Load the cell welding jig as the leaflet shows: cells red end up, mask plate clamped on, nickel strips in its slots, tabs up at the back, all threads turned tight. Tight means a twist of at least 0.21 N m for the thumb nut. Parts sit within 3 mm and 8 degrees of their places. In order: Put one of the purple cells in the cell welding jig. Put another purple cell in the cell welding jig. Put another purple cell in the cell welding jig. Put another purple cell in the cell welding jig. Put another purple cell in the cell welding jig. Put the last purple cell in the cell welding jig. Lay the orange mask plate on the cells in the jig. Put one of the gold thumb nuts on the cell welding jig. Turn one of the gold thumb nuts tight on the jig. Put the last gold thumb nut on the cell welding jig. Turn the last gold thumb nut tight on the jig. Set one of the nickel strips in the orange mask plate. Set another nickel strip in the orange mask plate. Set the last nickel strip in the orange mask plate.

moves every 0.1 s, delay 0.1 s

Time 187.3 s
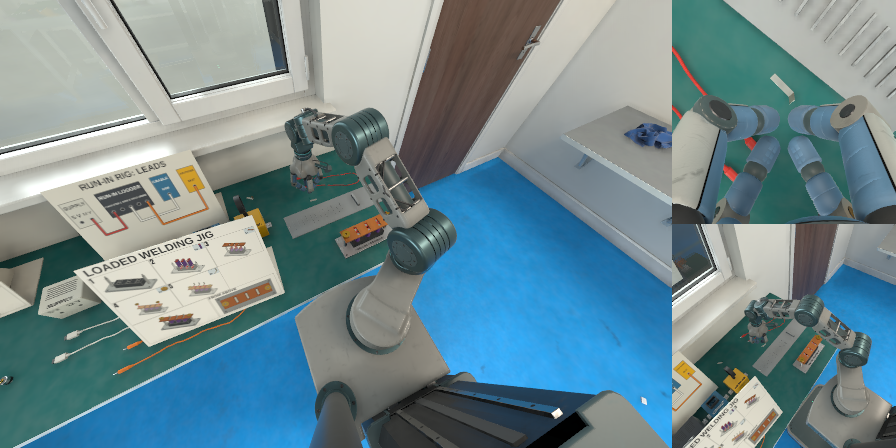C557 R474674405500600500405500468018t500482657i518500658m500519658r482500657e515577355 E477557

R501525493500501500500
R501521495
R501515498501501500500
R500513499
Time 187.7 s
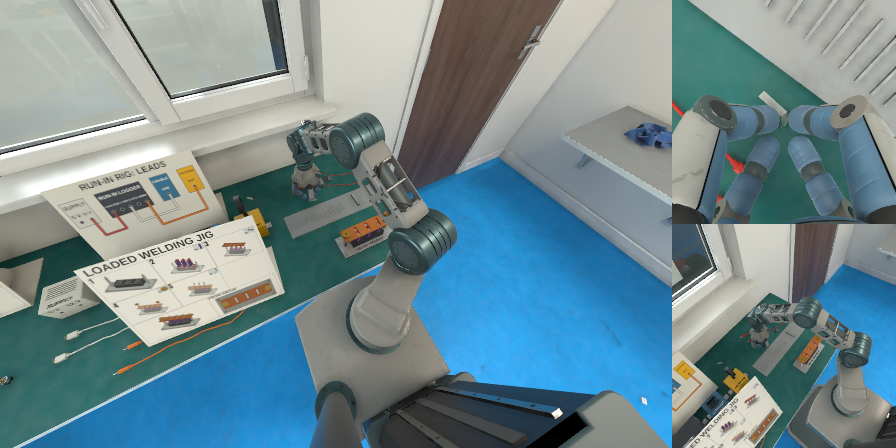C558 R475683403500600500405500469018t500482657i518500658m500519658r482500657e514580356 E477557

R500511499
R500507500
hold
hold
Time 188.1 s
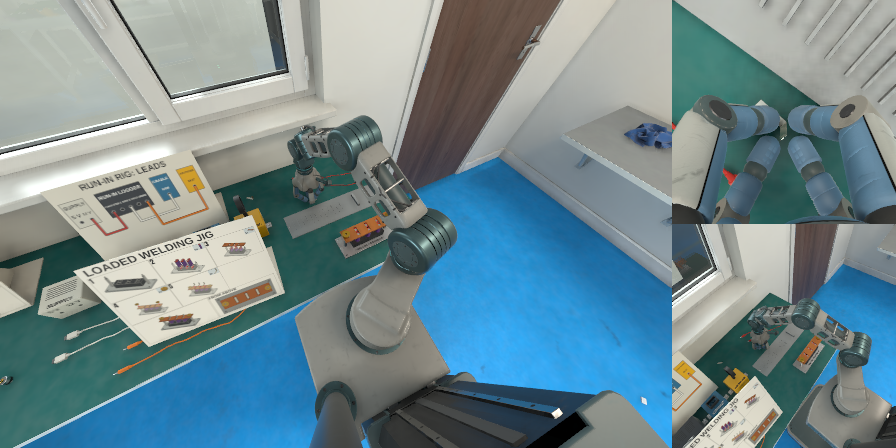C557 R475686403501600500405501469018t500482657i518500658m500519658r482500657e513582356 E477557

Rt500505500i495500500m500495500r505500500
hold
Rt500505500i495500500m500495500r505500500
Rt500505500i495500500m500495500r505500500
Rt500505500i495500500m500495500r505500500
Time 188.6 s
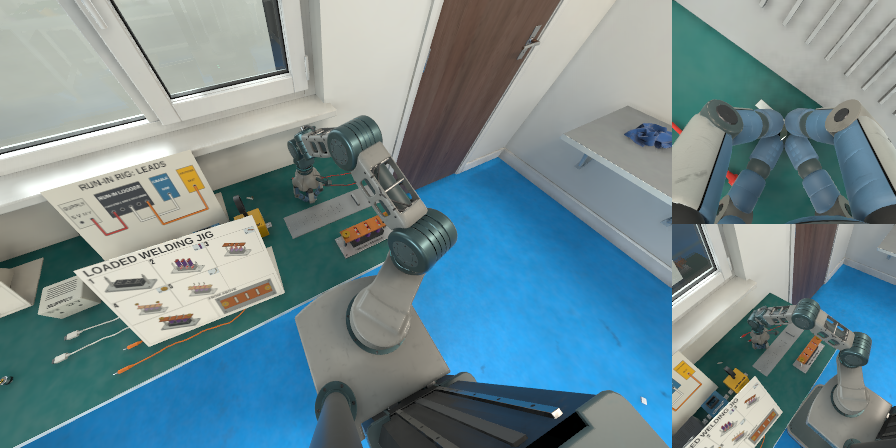C557 R475686403501600500405501469007t500487657i514500658m500514658r487500657e513582356 E477557

Rt500505500i494500500m500494500r505500500
Rt500506499i499500499m500493499r500500499
Rt500503498i496500497m500496497r504500497
Rt500502498m500497497
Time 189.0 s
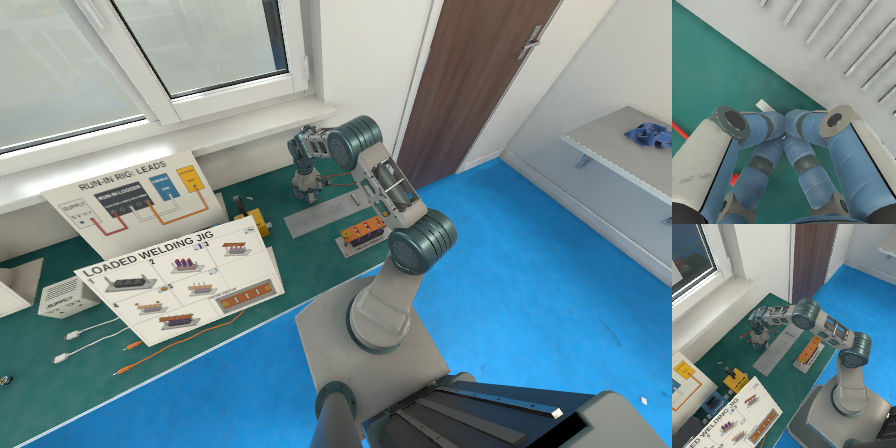C557 R475686403501600500405501469001t500490659i513500659m500510659r487500659e513582356 E477557

Rt500504498i493500498m500496498r507500498
hold
R500498500
R500488500
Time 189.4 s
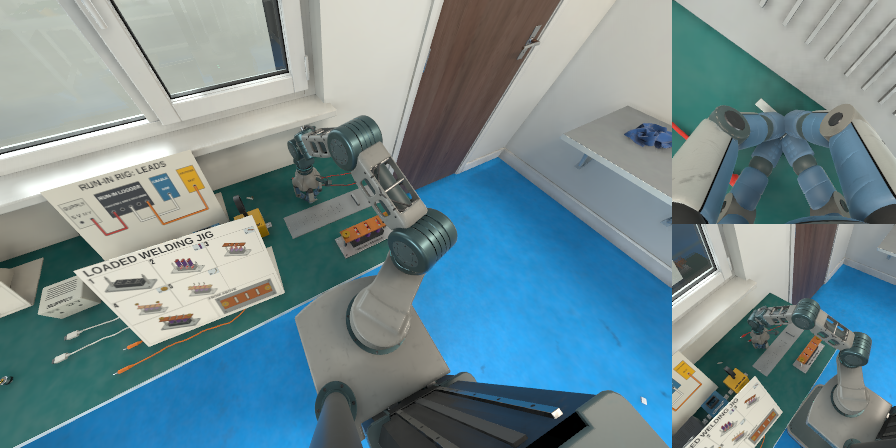C557 R475686403501600500405501469000t500492658i512500659m500509658r488500659e513582356 E477557

R501477500t500502499i494500497
R506469497500504501500
R513466492499509500500e518482486
R525466485499516500500
